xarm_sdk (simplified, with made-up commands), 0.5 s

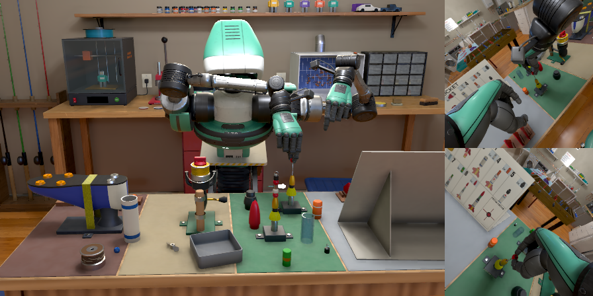R 521 182 174, -1 4 -100, 97 24 0, 3, tips 15 33 124, 16 58 125, 7 45 65, -10 42 58, -22 41 52. L 398 304 245, -4 -17 -98, -96 26 0, 15, tips 16 -26 124, 15 -68 126, 7 -43 74, -10 -40 66, -21 -39 60. Base. Camera 1652 20 545, -96 -4 -29, -4 100 -1
right.set_servo_cartesian([521.1, 182.5, 174.3, 180.0, -2.1, 103.8])
right.set_gripper_position(27)
right.move_thumb(15.2, 33.3, 123.7)
right.move_index(16.1, 58.1, 125.0)
right.move_middle(6.7, 44.8, 64.8)
right.move_ring(-10.5, 41.6, 57.5)
right.move_little(-21.6, 40.8, 52.3)
left.set_servo_cartesian([398.0, 303.9, 244.9, -179.8, -10.0, -105.3])
left.set_gripper_position(130)
left.move_thumb(15.6, -25.8, 124.1)
left.move_index(15.4, -67.9, 125.6)
left.move_middle(6.6, -43.0, 74.0)
left.move_ring(-9.8, -40.3, 66.0)
left.move_little(-21.0, -39.2, 59.8)
base.move(0.0, 0.0, 0.0)

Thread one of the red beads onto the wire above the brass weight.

right.set_servo_cartesian([521.9, 182.6, 132.9, 180.0, -2.1, 103.8])
right.set_gripper_position(8)
right.move_thumb(15.2, 33.8, 123.7)
right.move_ring(-10.7, 41.9, 57.2)
right.move_little(-21.1, 40.7, 52.2)
left.set_servo_cartesian([398.0, 303.8, 244.9, -179.8, -10.0, -105.3])
left.move_thumb(15.8, -26.5, 124.1)
left.move_index(15.4, -68.1, 125.5)
left.move_middle(6.5, -43.4, 73.7)
left.move_ring(-9.8, -40.4, 65.5)
left.move_little(-21.5, -39.2, 59.1)
base.move(0.0, -0.1, 0.0)
